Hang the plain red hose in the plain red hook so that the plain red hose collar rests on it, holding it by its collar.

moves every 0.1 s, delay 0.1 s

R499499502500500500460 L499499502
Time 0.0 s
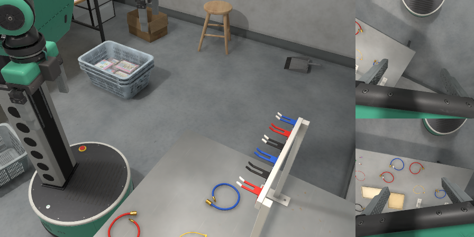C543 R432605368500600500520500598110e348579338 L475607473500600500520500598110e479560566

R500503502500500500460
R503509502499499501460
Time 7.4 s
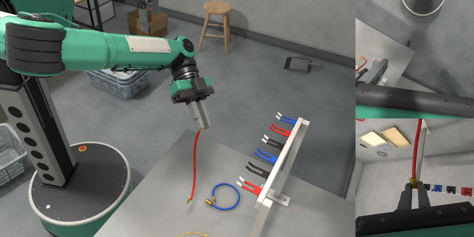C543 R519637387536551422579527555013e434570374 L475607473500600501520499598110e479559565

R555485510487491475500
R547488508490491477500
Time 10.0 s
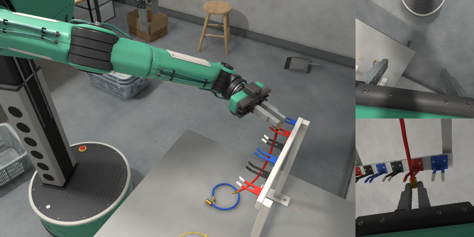C543 R564633386564508424576500565013e450586398 L475607473500600501521500598110e479559565

R499502501
hold
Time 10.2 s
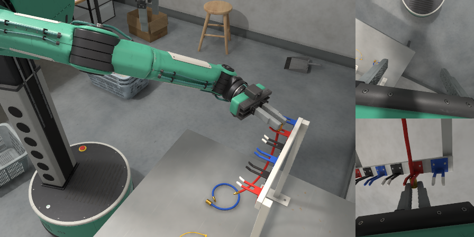C543 R565634386564508424576500565013e451587398 L475607473500600500521500598110e479559565

hold
hold
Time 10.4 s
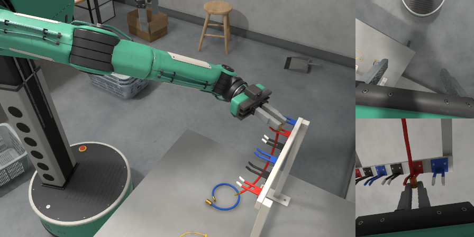C543 R565634386565507424576500565013e451587398 L475607473500600500521500598110e479559565

R499499501500500500500
hold
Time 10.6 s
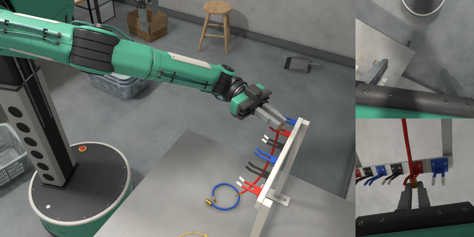C543 R565634386564507424576500565013e451587398 L475607473500600500520500598110e479559565

hold
hold
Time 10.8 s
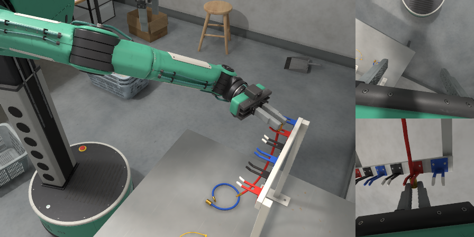C543 R565634386564507424576500565013e451587398 L475607473500600500520500598110e479560565

hold
hold
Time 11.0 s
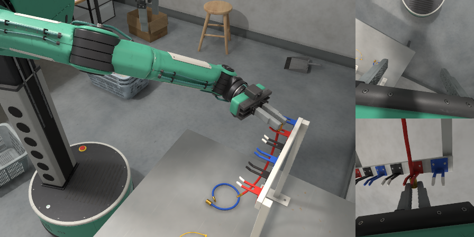C543 R565634386564507424576500565013e451587398 L475607473500600501520500598110e479560565

hold
hold
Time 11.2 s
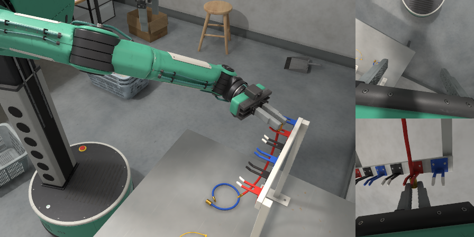C543 R565634386564507424576500565013e451587398 L475607473500600500520500598110e479559565

hold
R499499501500500500532
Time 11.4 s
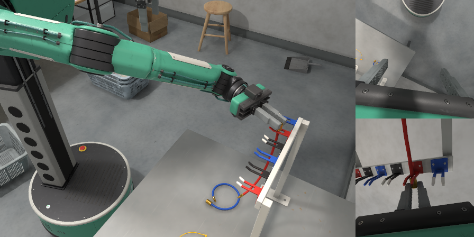C543 R565634386564507424576500565013e451587398 L475607473500600500520500598110e479559565

hold
hold
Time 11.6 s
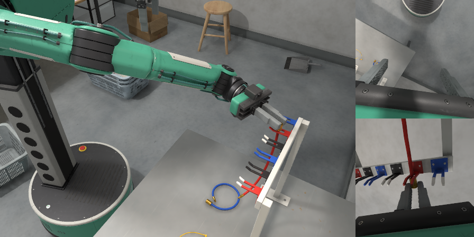C543 R565634386564507424576500565023e451587398 L475607473500600501520500598110e479559565

hold
R497498501
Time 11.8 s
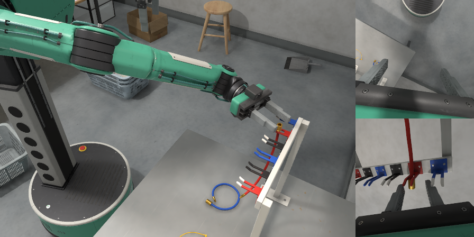C543 R565634386564508424576500565045e451587399 L475607473500600500520500598110e479559565

R495498504
R491498509501500501500
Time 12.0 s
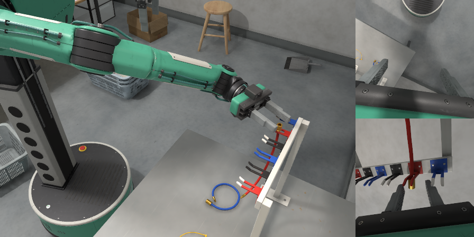C543 R565634386564508424576500565045e451587398 L475607473500600500520500598110e479559565

R484495518
R478492527500500500500
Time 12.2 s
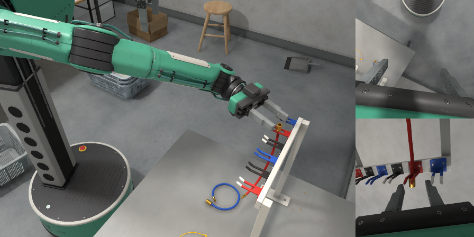C543 R563634388564508424576500565045e450586398 L475607473500600500520500598110e479559565

R472490534
R470489536
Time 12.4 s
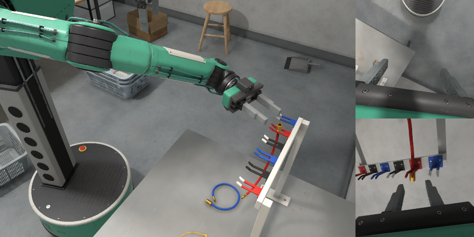C543 R558633393565509424576500565045e450582396 L475607473500600501520500598110e479559565

R474490531
R481493522
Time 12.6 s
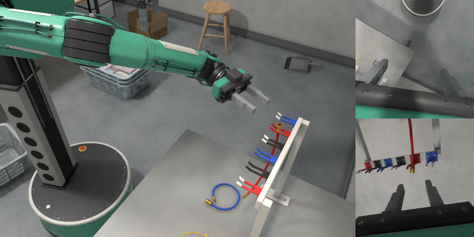C543 R552630401565509424576500565045e449579396 L475607473500600500520500598110e479559565

R490496511
hold
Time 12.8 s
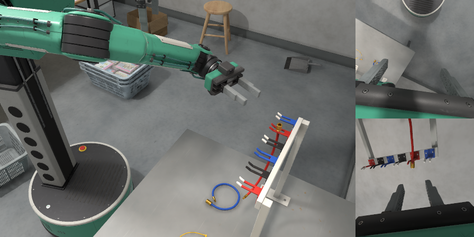C543 R547629406565509424576500565045e449577396 L475607473500600500520500598110e479559565

hold
hold
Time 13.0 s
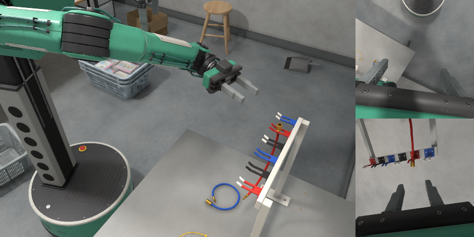C543 R547628407565509424576500565045e449577396 L475607473500600500520500598110e479559565

hold
hold
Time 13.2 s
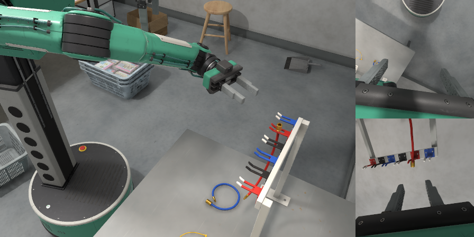C543 R547628407564509424576500565045e449577396 L475607473500600501520500598110e479559565

R499499501
R499499501
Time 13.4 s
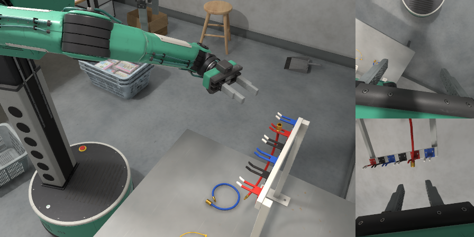C543 R547628407564509424576500565045e449577396 L475607473500600500520500598110e479559565

hold
hold
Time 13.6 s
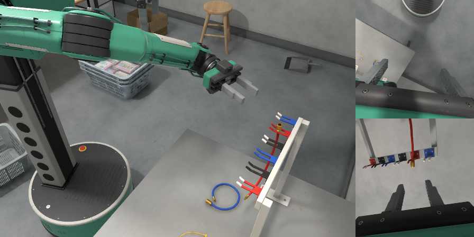C543 R547628407564509424576500565045e449577396 L475607473500600500520500598110e479559565

hold
hold
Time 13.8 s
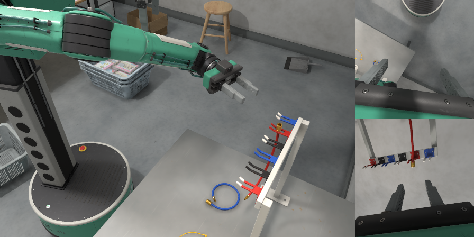C543 R547628407564509424576500565045e449577396 L475607473500600500520500598110e479559565

hold
hold
